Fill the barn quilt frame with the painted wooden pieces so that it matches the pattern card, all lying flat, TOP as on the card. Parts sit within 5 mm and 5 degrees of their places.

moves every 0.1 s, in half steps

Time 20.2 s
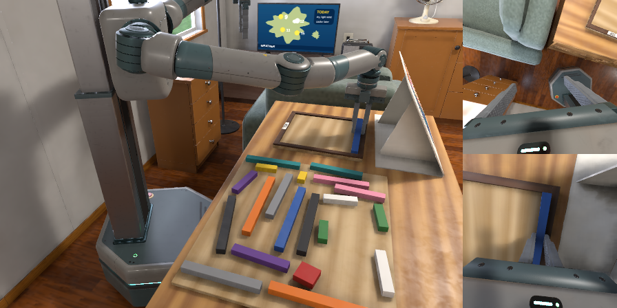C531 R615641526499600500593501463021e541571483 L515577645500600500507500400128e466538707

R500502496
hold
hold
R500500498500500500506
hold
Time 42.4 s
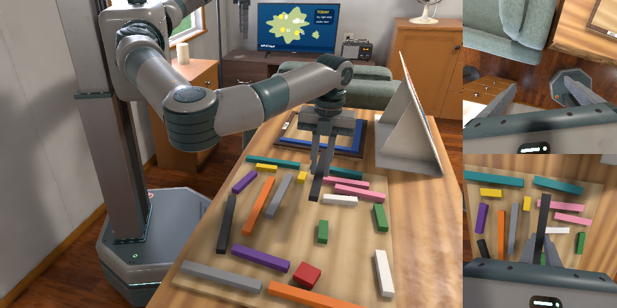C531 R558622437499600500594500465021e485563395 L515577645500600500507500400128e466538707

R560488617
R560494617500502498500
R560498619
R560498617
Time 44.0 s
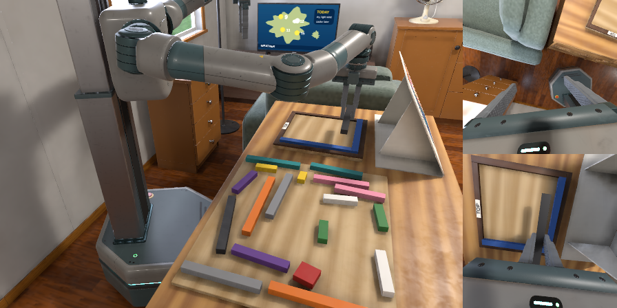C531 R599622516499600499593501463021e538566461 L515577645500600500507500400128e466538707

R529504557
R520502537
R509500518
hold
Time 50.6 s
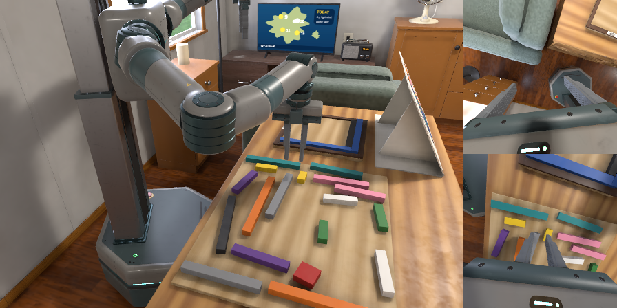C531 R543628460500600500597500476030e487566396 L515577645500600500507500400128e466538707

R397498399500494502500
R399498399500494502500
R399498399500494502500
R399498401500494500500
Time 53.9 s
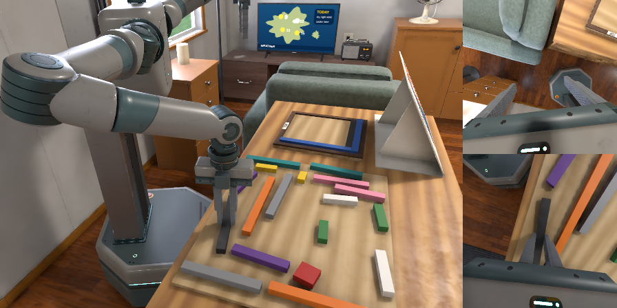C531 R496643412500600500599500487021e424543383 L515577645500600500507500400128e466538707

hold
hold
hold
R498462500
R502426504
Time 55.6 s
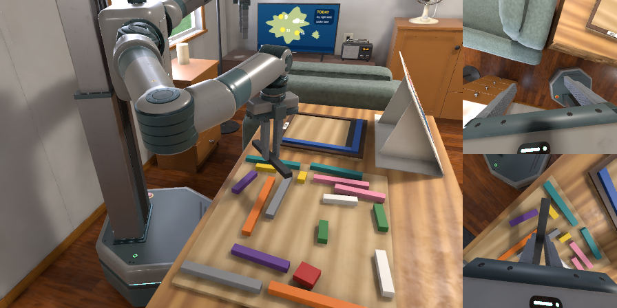C531 R529621456499600500591500541021e472561389 L515577645500600500507500400128e466538707

R577498604500464498500e636532567
R577498604500464498500e626524570
R577498604500464498500
R577498604500466500500
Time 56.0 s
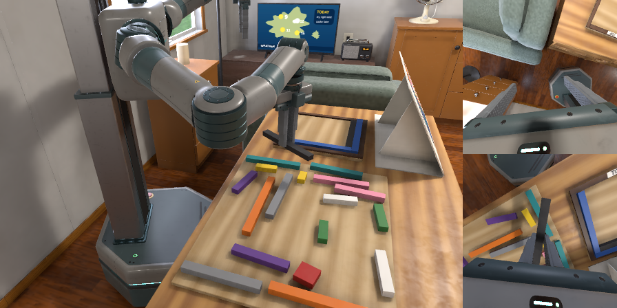C531 R542621474500600500580500560021e495565401 L515577645500600500507500400128e466538707

R577498604500466500500
R577498604502466498500
R577500604502464498500
R577500602502464498500
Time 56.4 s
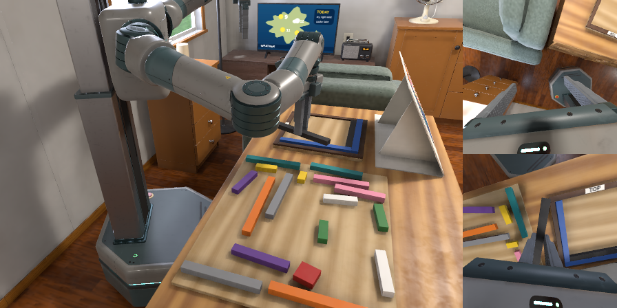C531 R556621492499600500566500575021e513568417 L515577645500600500507500400128e466538707

R575502600500464498500
R571504594500464498500
R562506585500466498500
R552506569502466498500
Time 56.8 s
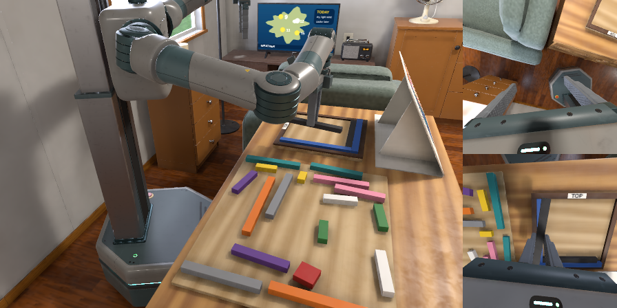C531 R568622509499600500548501588021e526569434 L515577645500600500507500400128e466538707

R539504550502472498500
R526502533502480498500
R513500517
R504500506500496498500
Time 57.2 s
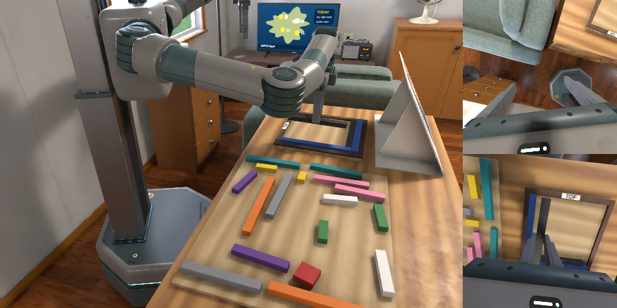C531 R573623514499600500538500592021e530569442 L515577645500600500507500400128e466538708

hold
hold
hold
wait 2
R498498496
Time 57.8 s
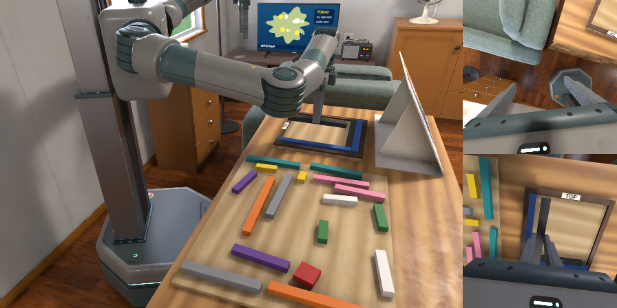C531 R573623515500600500538500593021e530569442 L515577645500600500507500400128e465538708

hold
hold
hold
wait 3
R500534498
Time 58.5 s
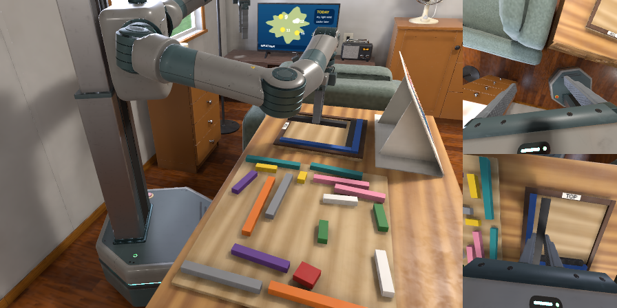C531 R573623514500600500538500593021e530569442 L515577645500600500507500400128e465538708

R500570500500498500500
R498592498
R498584500
R500560498
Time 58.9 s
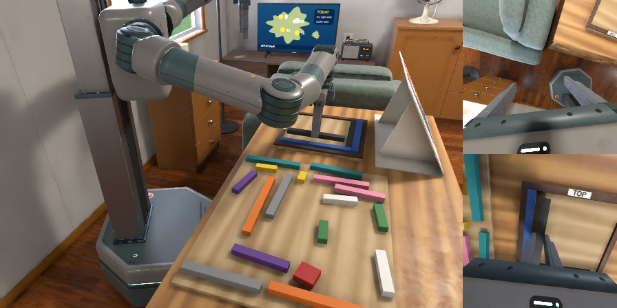C531 R573638514499600500537500593021e529576442 L515577645500600500507500400128e466538708

R502540498
R504520498
R504510496
R504504496
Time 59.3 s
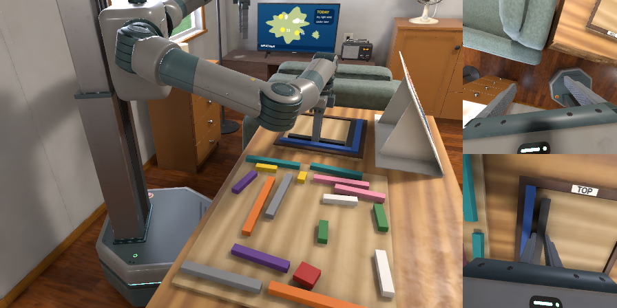C531 R574642514500600500537500593021e528578442 L515577645500600500507500400128e465538708

hold
R502500498
hold
hold
hold
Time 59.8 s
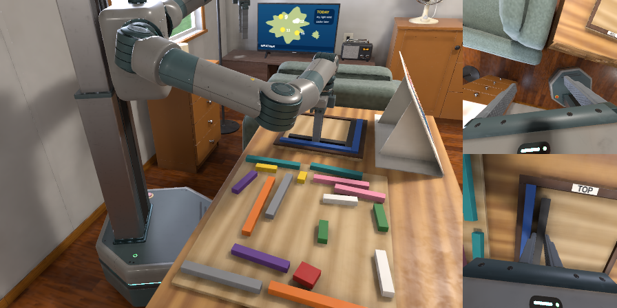C531 R574642514500600500537500593021e528578442 L515577645500600500507500400128e466538708

R500500498500500498505
hold
hold
hold
R498498498498500502500
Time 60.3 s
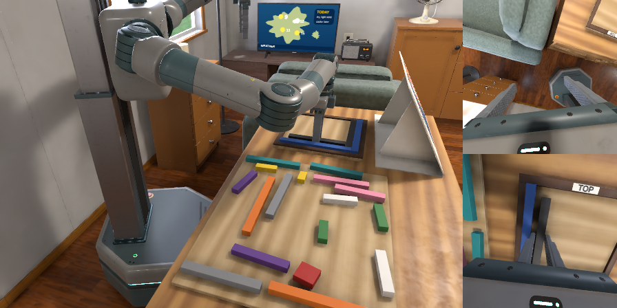C531 R574642514500600500537500593026e528579442 L515577645500600500507500400128e466538708

R498494498486500507500
R498490500473500511500
R500488500463500514500e544460582
R498490496463500514500e542454582
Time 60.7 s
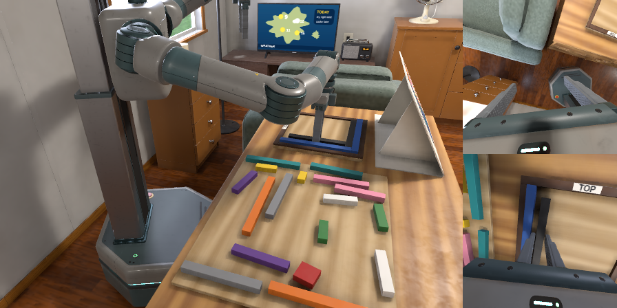C531 R574641514495599487536514592026e533576450 L515577645500600500507500400128e466538707

R495490486472500509500e529454553
R491494476e511466513
R491496474e502474492
R491498478e499480488
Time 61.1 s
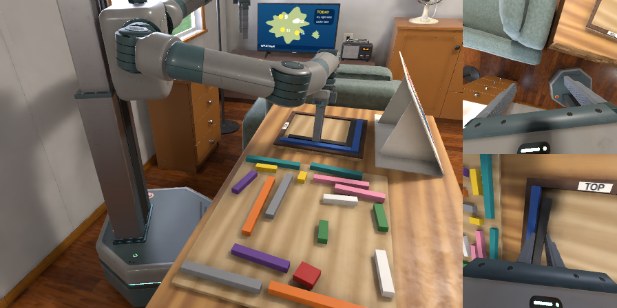C531 R574640511491596475536527590026e536569455 L515577645500600500507500400128e466538708

R493498488
hold
R500498500
R502496506
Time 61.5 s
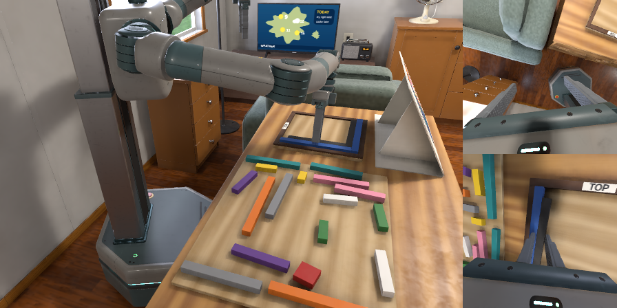C531 R573640510491596475536526590026e535567454 L515577645500600500507500400128e465538708

R502480506504500498500
R496460500510500495500
R467448478514498495500
R436450455514498495503
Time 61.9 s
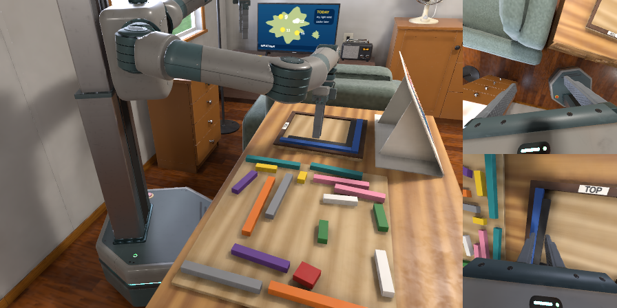C531 R573636511492597478536523590026e534565450 L515577645500600500507500400128e465538708

R409460439514498495500
R398472429514498495500
R392482425516498495500
R392492425516498497500
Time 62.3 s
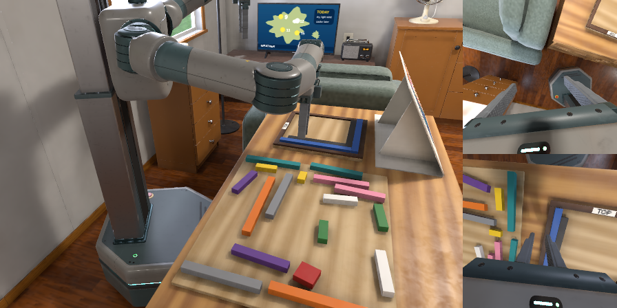C531 R556630499497599488535513593029e524563429 L515577645500600500507500400128e465538708

R394500427514498497500
R398504431514498497500
R411506441514496497500
R423506450514498497500
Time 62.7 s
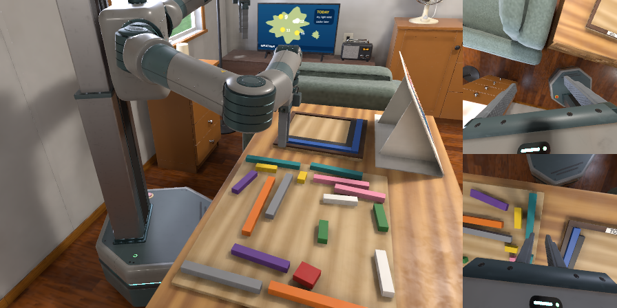C531 R541630488500600495534505594029e507564410 L515577645500600500507500400128e465538708

R444506463
R461504474504498500500
R479502487
R492500494
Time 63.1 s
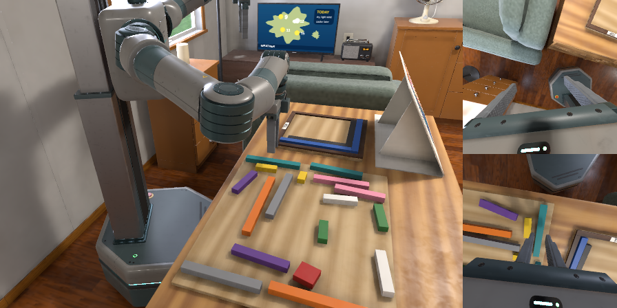C531 R532631481501600500532499595029e498564403 L515577645500600500507500400128e466538707

hold
hold
hold
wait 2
R498524502500502500500
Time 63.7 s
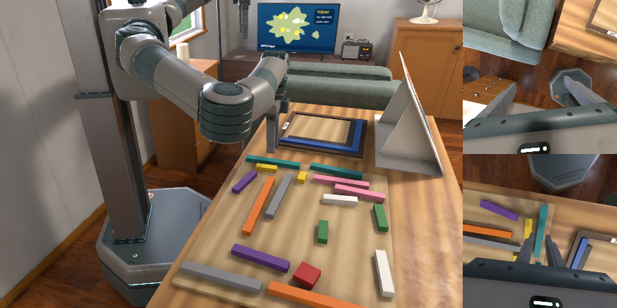C531 R531631481501600500532500595029e498564403 L515577645500600500507500400128e466538707

R500546502500502502500e504514504
R498556502
R500544500
R498532500
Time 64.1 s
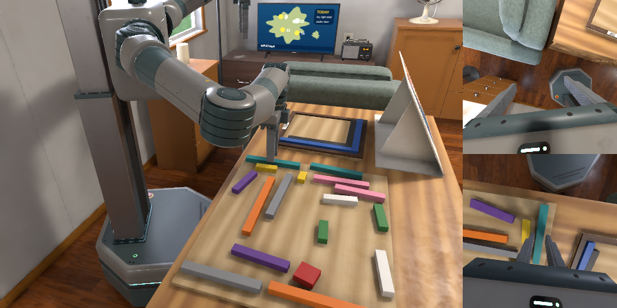C531 R532640481499600500533500594029e498567403 L515577645500600500507500400128e466538707

R498524500
R498516500
hold
hold
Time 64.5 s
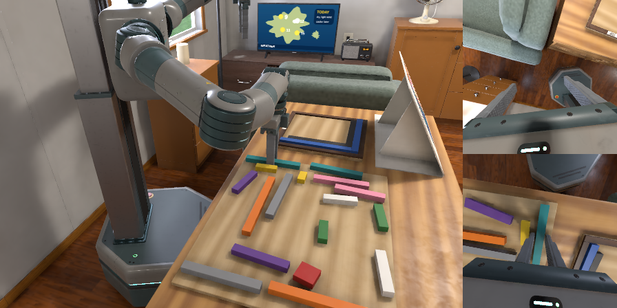C531 R531643482499600500533500594029e498568404 L515577645500600500507500400128e466538707

R498498500500500498489
hold
hold
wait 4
R500500502
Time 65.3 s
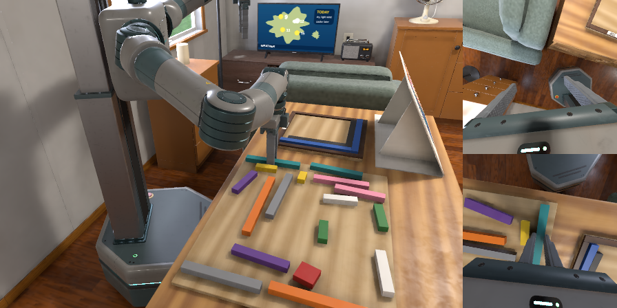C531 R531643482500600500533500594021e498568403 L515577645500600500507500400128e466538707

hold
hold
hold
R498462498
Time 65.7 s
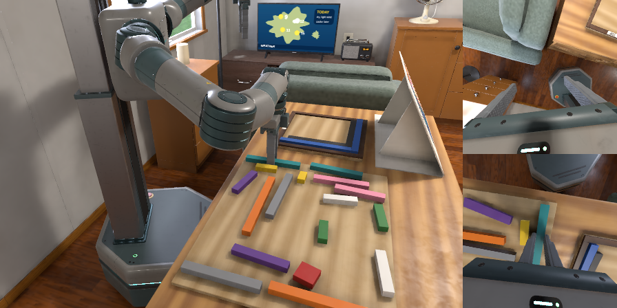C531 R532643482500600500533500594021e498568404 L515577645500600500507500400128e466538707

R500426500500502500500
R512402509500516500500
R527404521500530500500
R546424532500540500500
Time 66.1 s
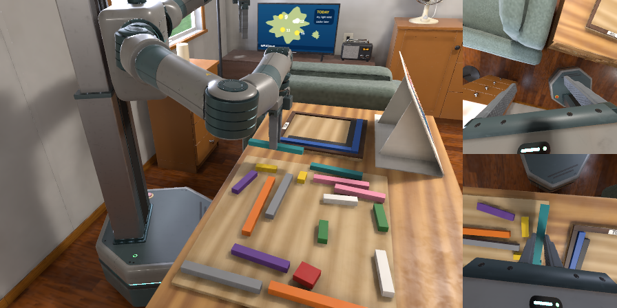C531 R535627484500600500543500590021e501563405 L515577645500600500507500400128e466538707

R560444541500544500500
R568466547500546500500
R573478550500548500500e563492559
R575488550500548500500e561490561
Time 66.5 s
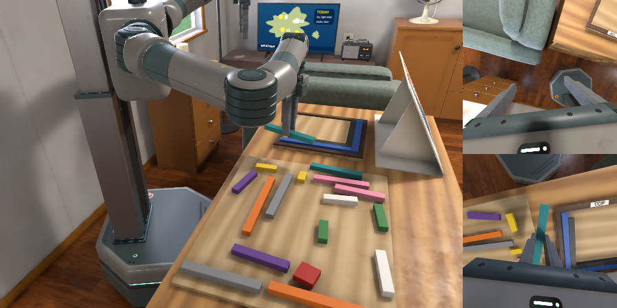C531 R547621492500600500567500575021e511561413 L515577645500600500507500400128e466538707

R575494552500546500500e559498565
R575498550500546500500e555504565
R577498552500546498500e554502567
R575500550500548498500
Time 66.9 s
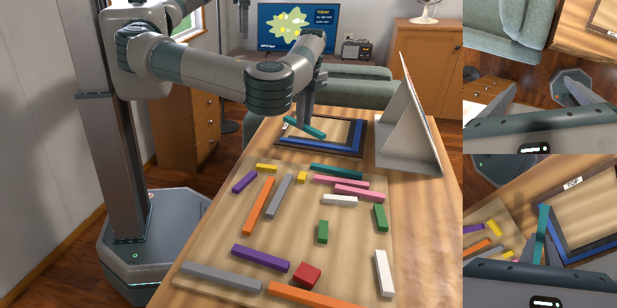C531 R560621501499600500585501553021e520560424 L515577645500600500507500400128e466538708

R577498550500546498500
R575498550500546498500
R577498550500546498500
R575498550500548496500
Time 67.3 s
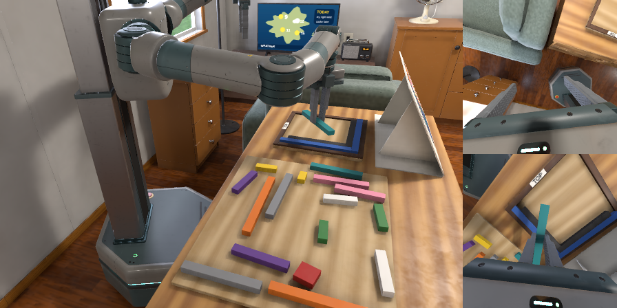C531 R573621510499600500596501527021e528560437 L515577645500600500507500400128e466538707

R577498550500548496500
R575500550500546496500
R575500550500546498500
R573502550500546498500
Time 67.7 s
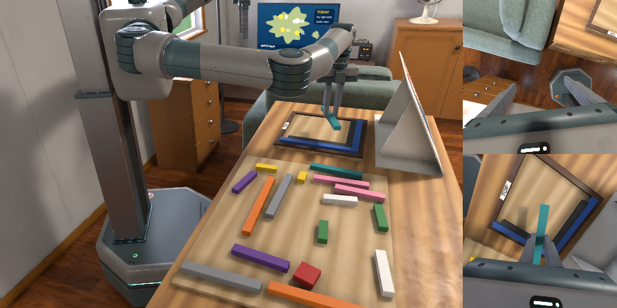C531 R585621518499600500600501502021e535560450 L515577645500600500507500400128e466538707

R570504546500546498500
R562506541500546496500
R552506533500546496500
R537504524500538498500
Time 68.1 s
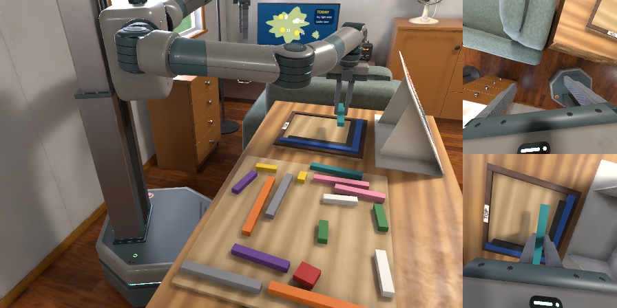C531 R597623527499600500596501471021e539560464 L515577645500600500507500400128e466538707

R525502515502526498500
R512500507502514498500
hold
hold
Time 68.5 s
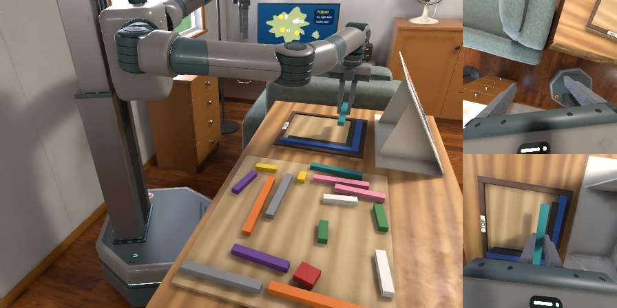C531 R600623529500600500593500463021e540560467 L515577645500600500507500400128e466538707

hold
hold
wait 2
R498534496
R498570496
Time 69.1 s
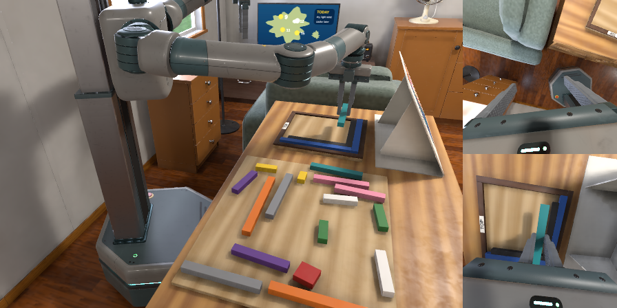C531 R600626529500600500593500463021e540561467 L515577645500600500507500400128e466538708

R498592496498498500500
R500584498
R498560498
R496538496
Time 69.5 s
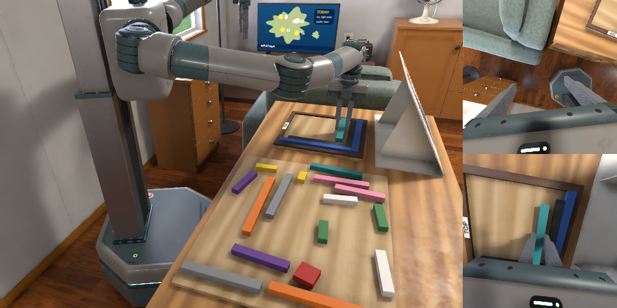C531 R600639528500600499593500463021e539568468 L515577645500600500507500400128e466538708

R496520494
R496510492
R498504492
hold
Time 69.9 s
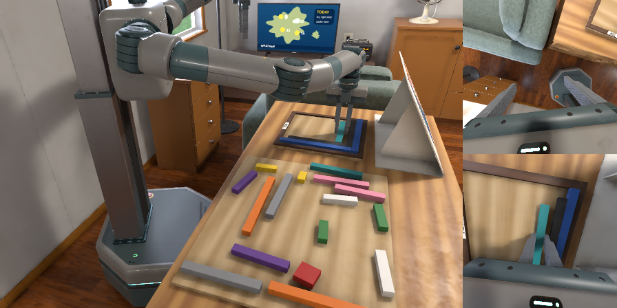C531 R600642528500600500593500464021e539570468 L515577645500600500507500400128e465538708

R496500494
hold
hold
hold
R498500498500500500505
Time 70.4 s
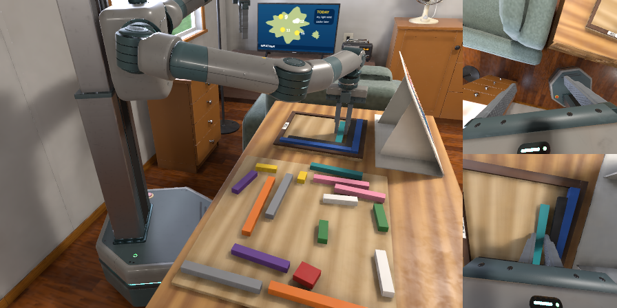C531 R599642527500600500593500464021e539570467 L515577645500600500507500400128e466538708

hold
hold
hold
R498496498500500498500
